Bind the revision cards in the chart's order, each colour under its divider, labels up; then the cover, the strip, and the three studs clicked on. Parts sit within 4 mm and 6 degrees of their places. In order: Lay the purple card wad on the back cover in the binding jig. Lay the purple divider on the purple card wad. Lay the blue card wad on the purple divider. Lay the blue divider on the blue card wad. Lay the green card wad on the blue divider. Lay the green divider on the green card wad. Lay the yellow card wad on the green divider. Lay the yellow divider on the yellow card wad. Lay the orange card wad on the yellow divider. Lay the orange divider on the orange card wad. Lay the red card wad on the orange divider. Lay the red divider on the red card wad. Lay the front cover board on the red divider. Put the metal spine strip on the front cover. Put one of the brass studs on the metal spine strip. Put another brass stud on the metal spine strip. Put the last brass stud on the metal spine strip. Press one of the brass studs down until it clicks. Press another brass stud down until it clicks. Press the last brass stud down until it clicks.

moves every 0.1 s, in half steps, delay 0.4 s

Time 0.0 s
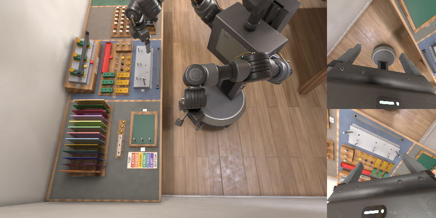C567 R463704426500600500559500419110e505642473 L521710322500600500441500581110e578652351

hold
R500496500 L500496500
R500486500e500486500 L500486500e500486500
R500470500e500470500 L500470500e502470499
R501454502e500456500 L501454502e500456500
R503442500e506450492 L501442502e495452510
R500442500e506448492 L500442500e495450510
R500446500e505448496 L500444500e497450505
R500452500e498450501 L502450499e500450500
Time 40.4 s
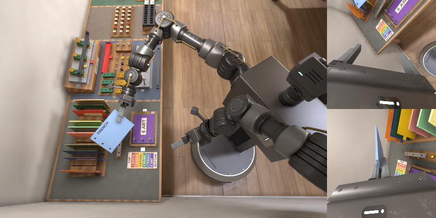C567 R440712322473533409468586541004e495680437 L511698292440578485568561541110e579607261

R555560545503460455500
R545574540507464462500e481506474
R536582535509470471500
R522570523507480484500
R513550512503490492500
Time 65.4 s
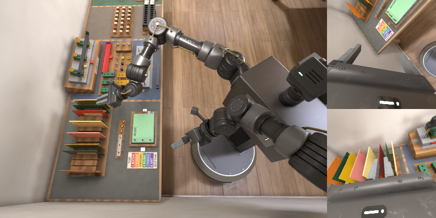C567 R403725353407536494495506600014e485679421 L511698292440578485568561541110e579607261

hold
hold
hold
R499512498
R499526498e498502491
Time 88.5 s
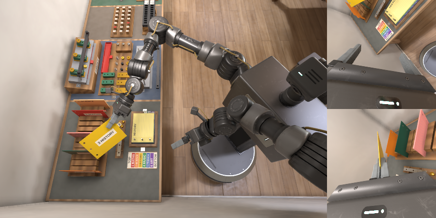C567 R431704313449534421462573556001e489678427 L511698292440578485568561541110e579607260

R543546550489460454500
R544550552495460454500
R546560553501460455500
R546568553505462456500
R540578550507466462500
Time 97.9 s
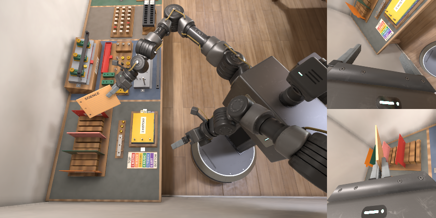C567 R425707351430535438463557574004e507681448 L511698292440578485568561541110e579607260

R553522476478462459500
R554526477482460458500
R553530478486460456500
R553534478491462455500
R554538477495462454500
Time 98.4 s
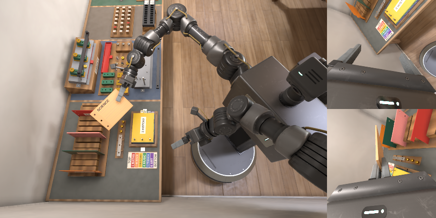C567 R438710345465533413466582545004e509682450 L511698292440578485568561541110e579607261

R556546479498462454500
R552556481502462456500e457500453
R547572484507466462500
R536580487508470472500
R523572493507480484500
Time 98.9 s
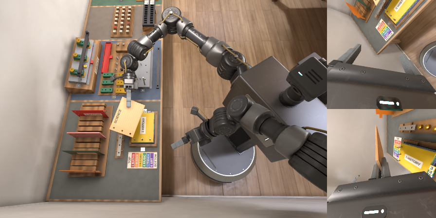C567 R450719340507532405487594531004e502683443 L511698292440578485568561541110e579607261

R513550497503490492500
R504524499
hold
hold
hold
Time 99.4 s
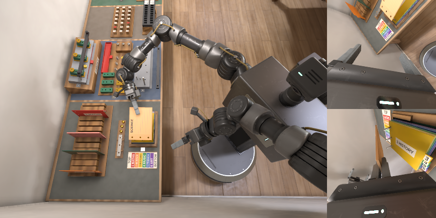C567 R458735338533532411501594534004e493685433 L511698292440578485568561541110e579607261

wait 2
R500504500500498500500
R499512498
R500526497
R500534500
R501536502
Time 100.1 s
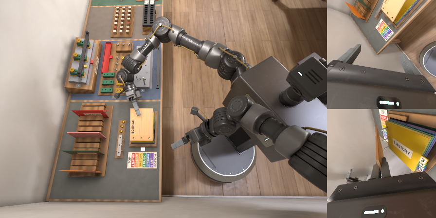C567 R458736338533532411500594534004e492685433 L511698292440578485568561541110e579607261

R500530500500502500540
R502520499502502499540
R500506500502500499540
R500500500501500502540
R500498500501500502540
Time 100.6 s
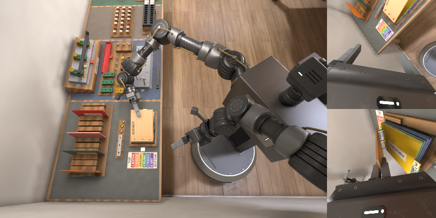C567 R458743338534532411500594534004e491688431 L511698292440578485568561541110e579607261

R502500499500500500531
hold
hold
R500498503
R501498510
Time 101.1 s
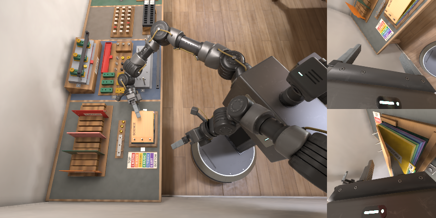C567 R458745338533532411500594535058e491689430 L511698292440578485568561541110e579607261

R500498521
R500500540
R499496557
R495480562500504506500
R492460549497510515460
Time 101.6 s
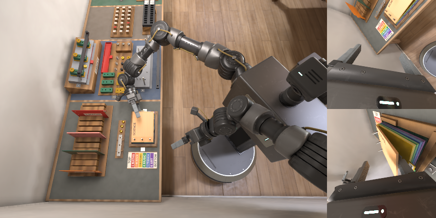C567 R458745338534532411501594534075e491689431 L511698292440578485568561541110e579607261

R479444513495520528460
R466438476494526539460
R456442446495532546460
R450450432498534547470
R450460424501534544500
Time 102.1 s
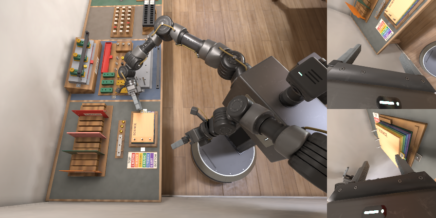C567 R457741350530533410498594534074e497686438 L511698292440578485568561541110e579607261

R449466420504534544500
R448470412509536545500e467490468
R449476410514536544500e455486454
R449478407517536541500e447484435
R448482405520536538500
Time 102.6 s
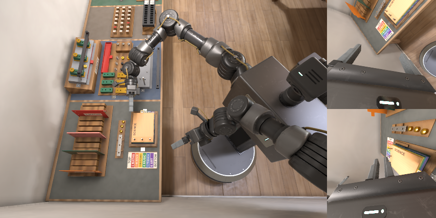C567 R446728337491535407471589536014e500684442 L511698292440578485568561541110e579607261

R448482405523538536500
R449484407524538534500
R449486407527538532500
R447490408530538529500e439470349
R447492408532538528500e447466332
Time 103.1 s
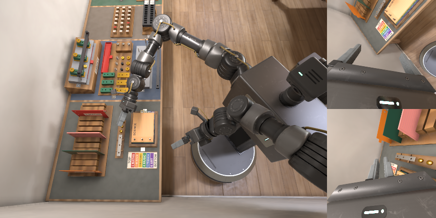C567 R433722316453537419457570557014e488681426 L511698292440578485568561541110e579607261

R446496409535540525500e460470313
R446502412536540524500e477482301
R445506415538540520500
R444516416538540517500
R442526420539540511500
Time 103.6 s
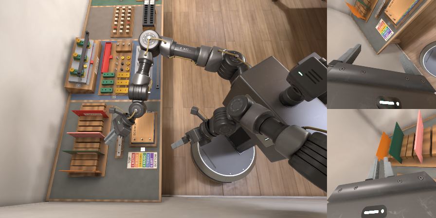C567 R421720294423537447464543583014e474675391 L511698292440578485568561541110e579607261

R446538428535536507500
R452542441530530504500
R469540464518520503500
R480532483510510502500
R490520495
